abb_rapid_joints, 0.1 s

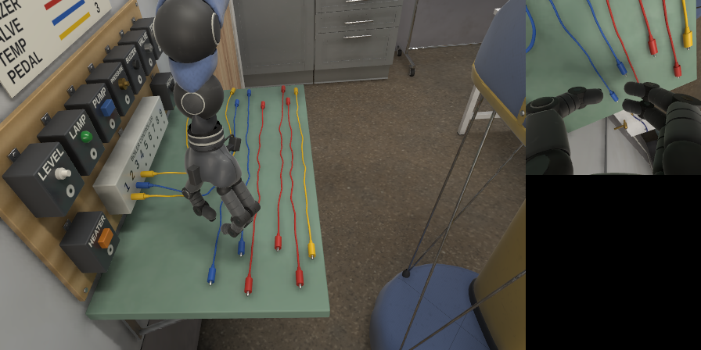R joints 97 16 -112 105 -60 0 29, 684 96 892, 2 16 -99, -86 51 7, 30, tips 0 -27 158, 15 25 160, -15 26 160. Torso joints 747. Base. Camera 534 523 1410, 10 -73 -67, -99 -4 -9
MoveAbsJ [96.6,15.8,-112.1,105.0,-59.7,0.0,29.4], vmax, fine, tool0;
g_MoveTo 29.8;
Set_thumb [0.0,-26.9,158.4];
Set_index [15.2,25.2,160.3];
Set_middle [-15.2,25.5,160.1];
Set_torso [746.8];
Set_base [0.0,0.0,0.0];

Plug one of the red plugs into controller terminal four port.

MoveAbsJ [96.8,12.9,-112.7,105.0,-59.5,-0.2,23.2], vmax, fine, tool0;
g_MoveTo 29.7;
Set_thumb [0.0,-27.0,158.3];
Set_index [15.2,25.3,160.2];
Set_middle [-15.2,24.9,160.1];
